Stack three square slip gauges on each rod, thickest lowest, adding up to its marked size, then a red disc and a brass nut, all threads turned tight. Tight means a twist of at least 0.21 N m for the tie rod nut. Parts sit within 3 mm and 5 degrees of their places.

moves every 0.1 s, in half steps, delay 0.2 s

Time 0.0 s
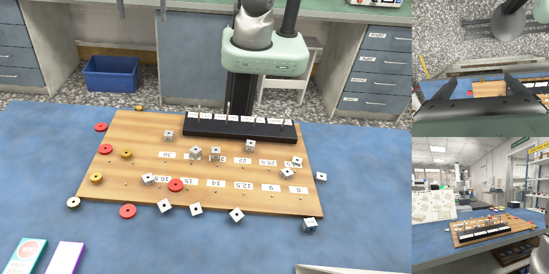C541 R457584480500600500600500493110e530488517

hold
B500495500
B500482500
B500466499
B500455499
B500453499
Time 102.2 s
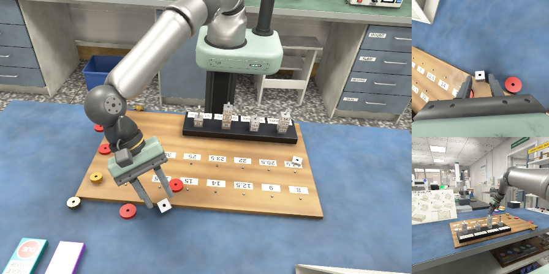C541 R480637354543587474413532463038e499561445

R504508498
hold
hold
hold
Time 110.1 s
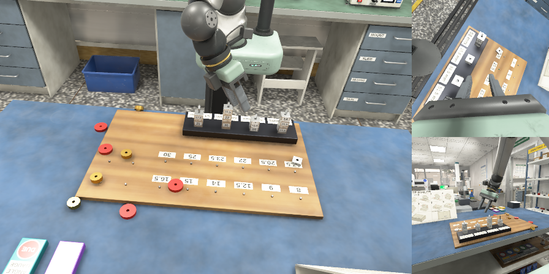C541 R528611407545589497547473416038e522504478

R589528463490462533500
R587530464494462531500
R581542465497466528500
R574556470498470525500e578554468
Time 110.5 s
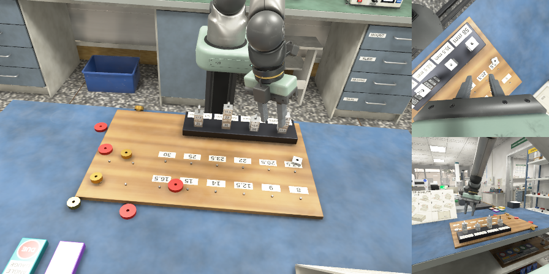C541 R548616399522598499575482437038e538508474

R550562480497476519500e562552473
R526562489499482513500
R507548495499490507500
R504530498
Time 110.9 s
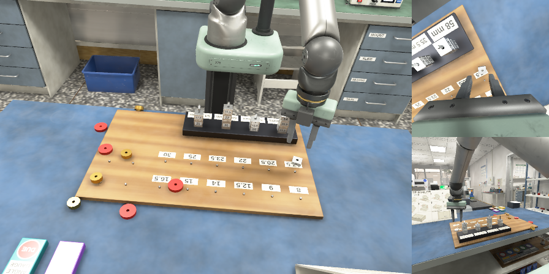C541 R564628392503600500590497456038e553519468

R500512500500500500500
hold
hold
hold
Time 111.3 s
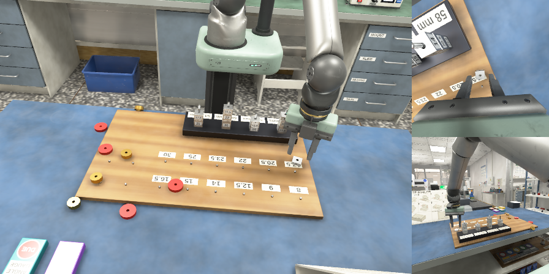C541 R565635392500600500592500461038e556524465

R500514500
R500526500
R500528500
R500520500
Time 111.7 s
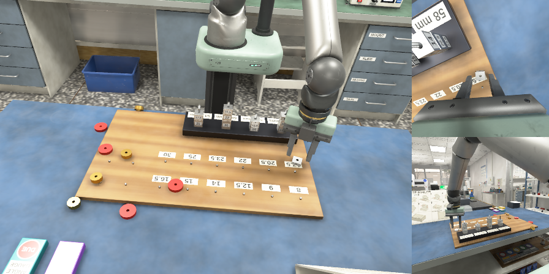C541 R564637392500600500592500460038e556524464

R500512500
hold
hold
hold
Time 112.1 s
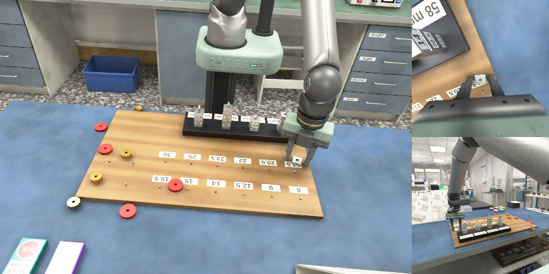C541 R564641392500600500592500460038e556527463

R500500500500500500462
hold
hold
hold
hold
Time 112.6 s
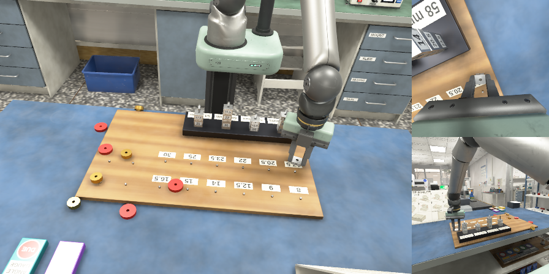C541 R564641392500600500592500460023e556527463

hold
R500484500
R495468504500498500500
R477450512500496500500
R454440520500494500500
R432440530503490501500
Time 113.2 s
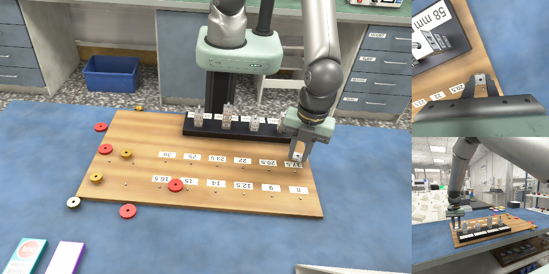C541 R563636392500600500592500462023e556524464

R419448535503488501500
R416454537501488502500
R415458540501488502500
R415460540503488501500
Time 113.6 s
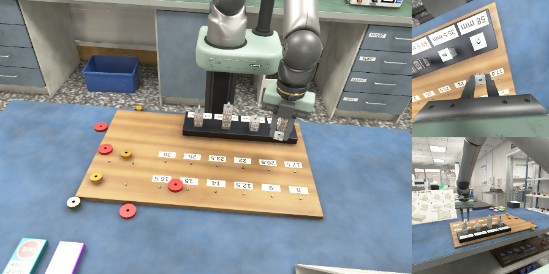C541 R548624399500600500595500469023e548513471

R412462538503488501500
R412462538503488501500
R415462540503486501500
R413464540501486502500
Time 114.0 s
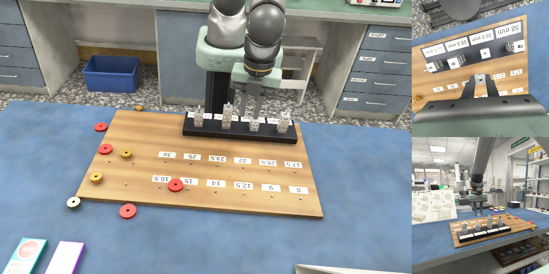C541 R529615408499600501597501478023e537504479

R413468540501488502500
R418484536503490501500
R427506532503492501500
R449530522501494502500
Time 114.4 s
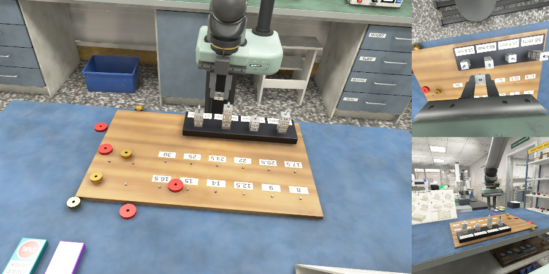C541 R510607416498600502599502488023e529498487

R471542513500496500500
R489538505
R496526502500498500500
R500512500
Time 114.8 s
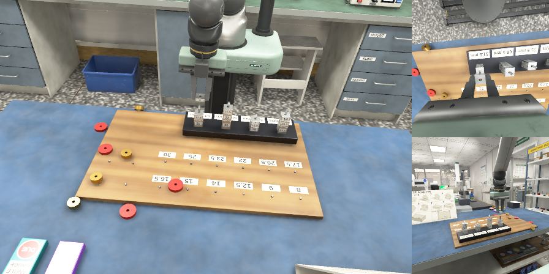C541 R500614421498600503600502492023e524498487

R500504500
hold
hold
R500508500
R500516500
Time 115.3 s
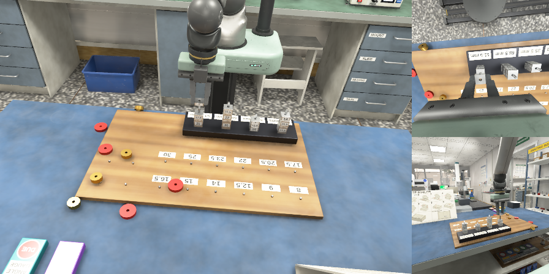C541 R500617421498600503600502493023e524499485

R502518499
R502514499
R502516499
R500518500
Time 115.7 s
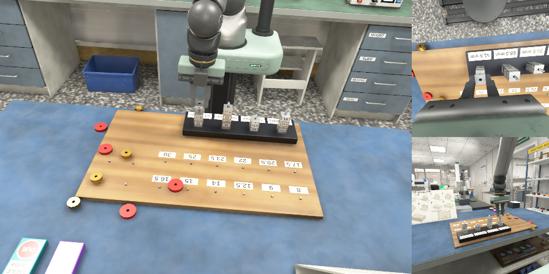C541 R500619421498600503600502493023e523500483

R500518500497500497500
R498514501494500496500
R498508501495500498500
hold
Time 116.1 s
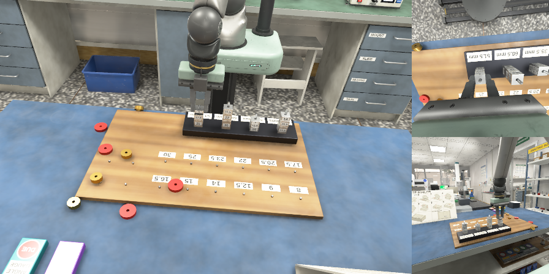C541 R500623421499600502600502492023e523502481

hold
hold
R500500500500500500514
hold
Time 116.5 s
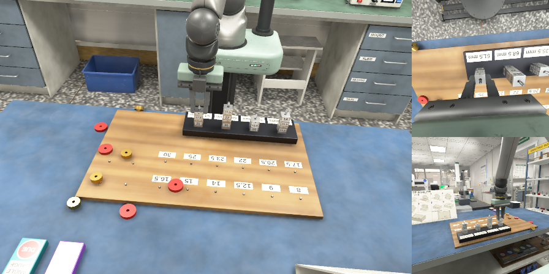C541 R500624421500600499600500492023e522501481

hold
hold
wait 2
R500490500500500500513
R500480496500498500500
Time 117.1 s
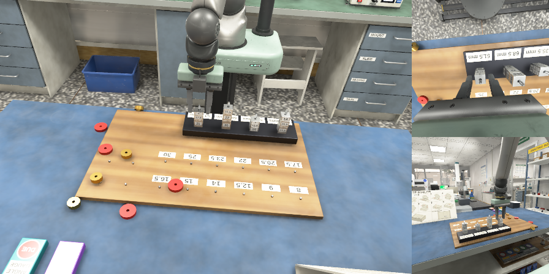C541 R500624421500600499600500492037e522501481

R495478478500492500500
R490484456502486499500e499512478
R482494434502478499500
R480502419500470500500
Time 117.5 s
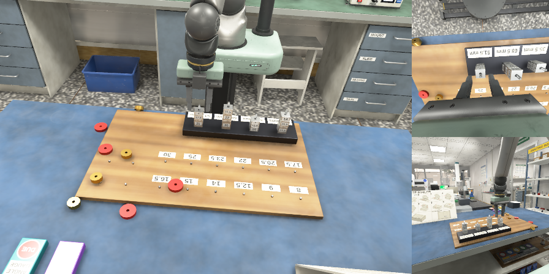C541 R499620418500600499600500497037e522501482

R479508417500466500500
R482508423500466500500
R483510427498466501500
R483510427498466501500
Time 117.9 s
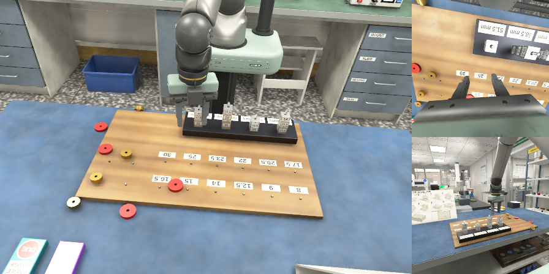C541 R495621401500600501598500520050e519509472

R481512427500466500500
R481516426500466500500
R482522423497466499500
R482530425497468499500
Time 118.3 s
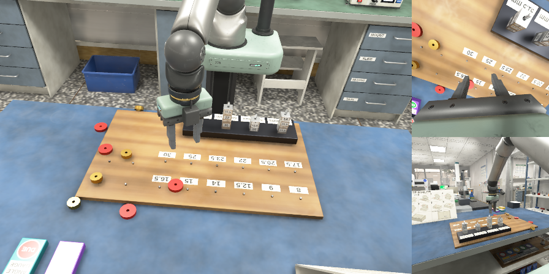C541 R491623384500600501590500544050e514520462

R485540441500474500500
R489544461500482500500
R496536480498490501500
R498524495
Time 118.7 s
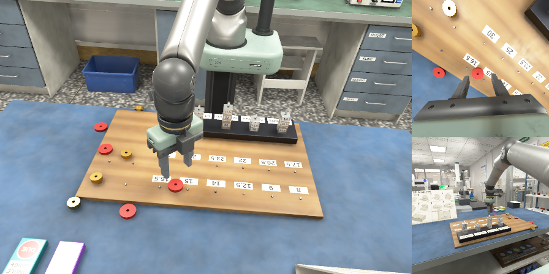C541 R487631370500600501578499563050e508536452

R500512500
hold
R500500500
hold
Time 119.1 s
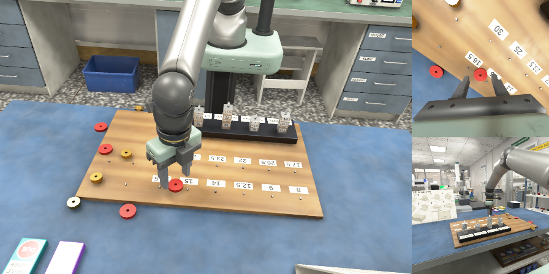C541 R487635369500600500576500565050e507541449

R500502500
R500512500
R501524502
R501526502
R500520500
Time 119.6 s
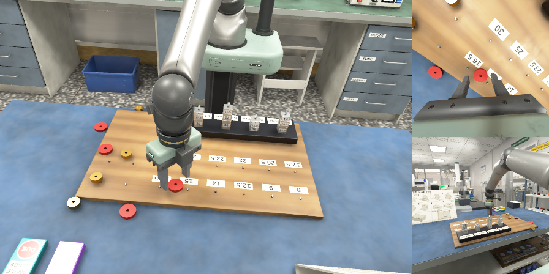C541 R487637368500600500576500565050e507542449

R500512500
hold
R500500500
hold
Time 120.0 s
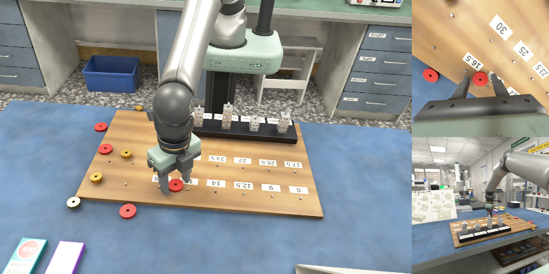C541 R487641369500600500576500565050e507544448

R500500500500500500460
R500500500500500500460
R500500500500500500460
hold
hold
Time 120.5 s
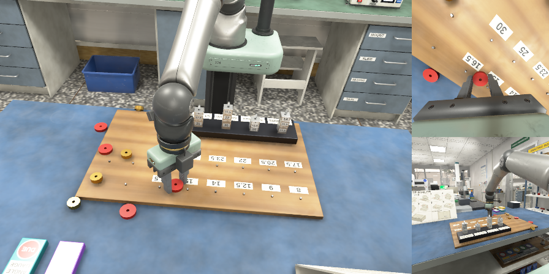C541 R487641369500600500576500565034e507544448

hold
R500488500
R503476503
R519466514500502500500
R540462526500506500500
R561460541501508502500
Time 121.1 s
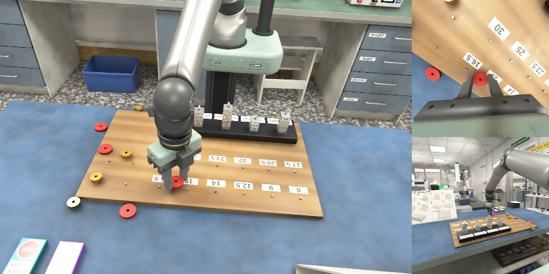C541 R487638369500600500576500565034e507542449

R574464550501510502500
R580468552503510501500e555436537
R580470554502512499500
R581470554501512502500
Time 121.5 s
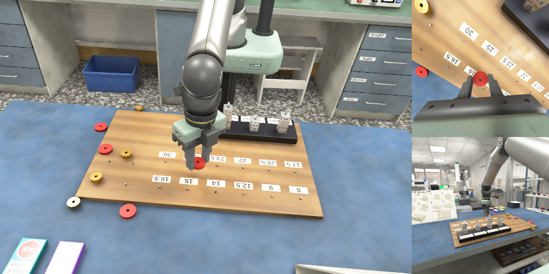C541 R501629379499600500580501560034e515528455

R581470554501512502500
R581472554503512501500
R581472554503514501500
R581470554500514500500
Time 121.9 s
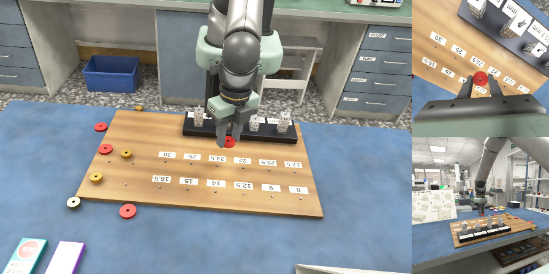C541 R520623391498600500585501552034e526515464

R581470554500512500500
R581472554501512502500
R581474554503512501500
R577476551503510501500
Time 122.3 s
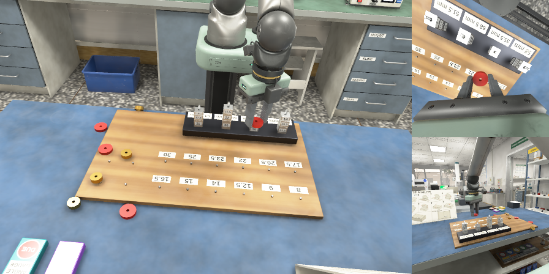C541 R537617403498600501590502543034e535506475

R571482548500508500500
R558494538500506500500
R542504527
R522512515500502500500
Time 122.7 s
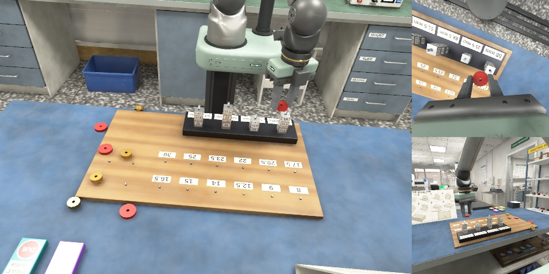C541 R554612414497600501593503537034e542501485

R507514506
R501510502
hold
R500500500
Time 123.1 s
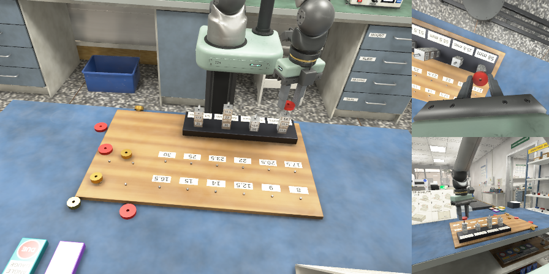C541 R558615417497600501594503535034e544500486

hold
R499502498
R499508498
R500516500
R502518499
R502514499
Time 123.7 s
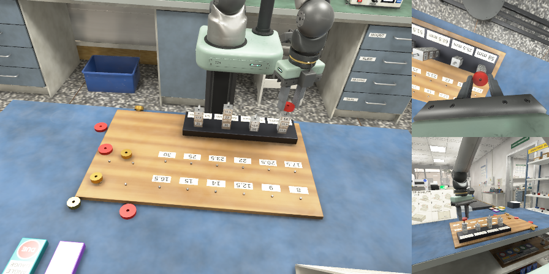C541 R558616416497600501594503535034e544501485

R502512499
R500514500
R500510500498500496500
R498502501497500493500
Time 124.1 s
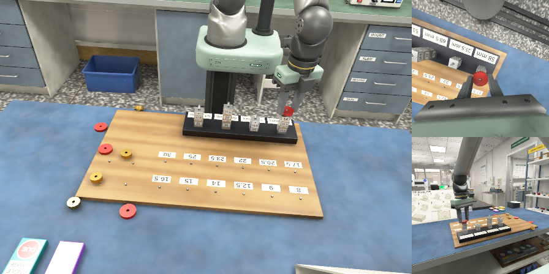C541 R558619416497600501594503535034e545502484

hold
hold
hold
hold
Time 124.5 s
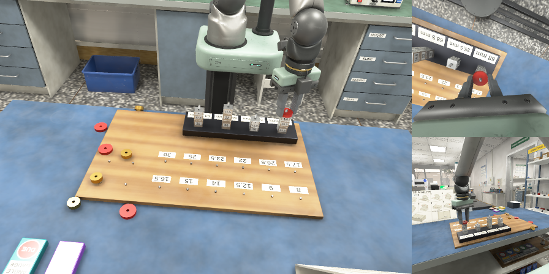C541 R558620416500600499594500535033e544502483

R501500502500500500517
hold
R500500500
hold
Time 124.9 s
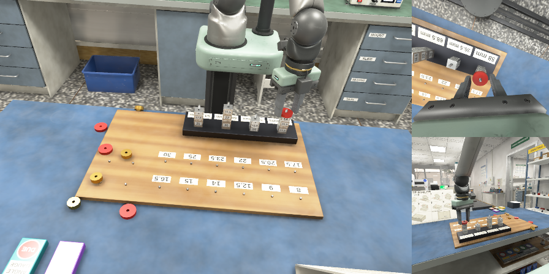C541 R558620417500600499594500535050e544502483

hold
hold
R498486501
R495470498500502500500
R476464484
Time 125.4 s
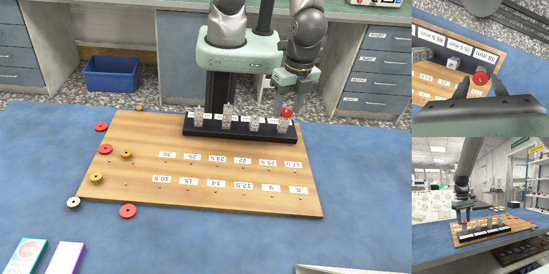C541 R558620417500600500594500535050e544502483

R454470470498504501500
R432484455497508499500
R419498446497510499500
R411510441496510500500
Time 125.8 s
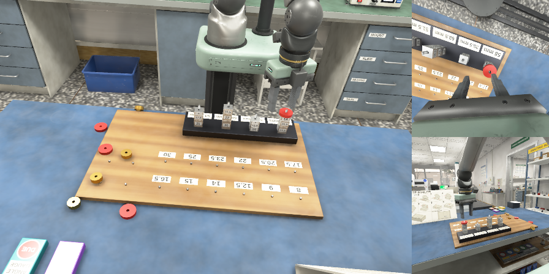C541 R551613412500600499594501533050e541500485

R411514441494510501500e477524462
R412514443496512500500e478528459
R413516442496512500500e471530458
R413516442494512501500
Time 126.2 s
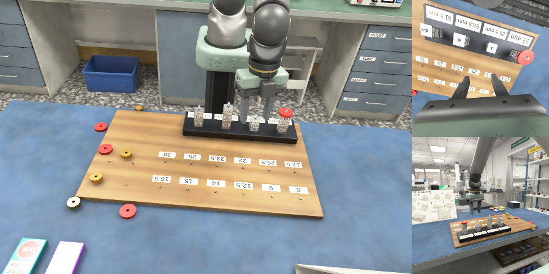C541 R531615399500600496597501525050e535504478

R413516442494512501500
R413516442494512501500
R412514443494512501500
R412514443495514498500
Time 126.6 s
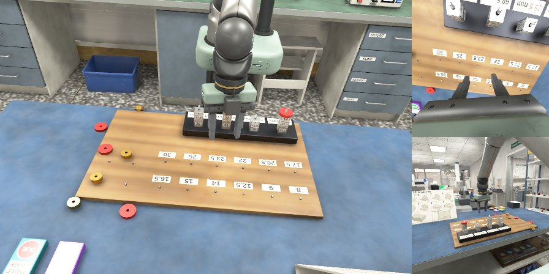C541 R512619386499600492599502516050e528512468

R413516442495514498500
R413516442494512501500
R413516442494512501500
R412516443495512498500
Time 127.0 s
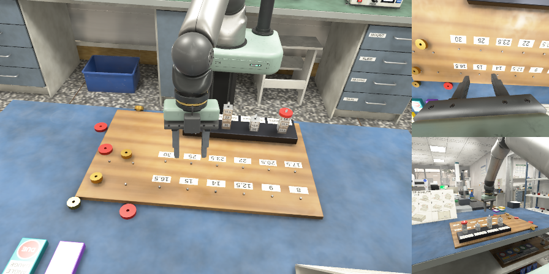C541 R493622373500599489600501506050e518522459

R413520442495510498500
R416524443496508500500
R423532444496508500500
R441540454496508500500
